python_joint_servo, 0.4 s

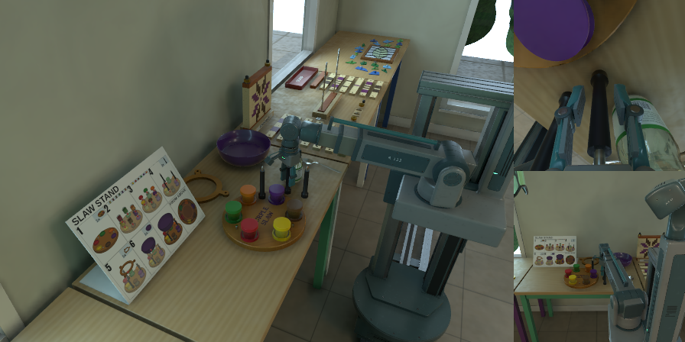R joints 78 98 44 43 0 -98 -48, 167 -531 64, 0 0 -100, -49 -87 0, 37. Torso joints 530. Base. Camera 1331 -120 971, -74 -35 -58, -43 91 0
arm.servo_j([1.355, 1.702, 0.044, 0.043, 0.002, -1.702, -0.839])
arm.gripper.move(0.037)
torso.move(0.530)
base.move(0.000, 0.000, 0.000)

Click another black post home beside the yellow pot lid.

arm.servo_j([1.360, 1.703, 0.043, 0.042, 0.002, -1.703, -0.843])
arm.gripper.move(0.008)
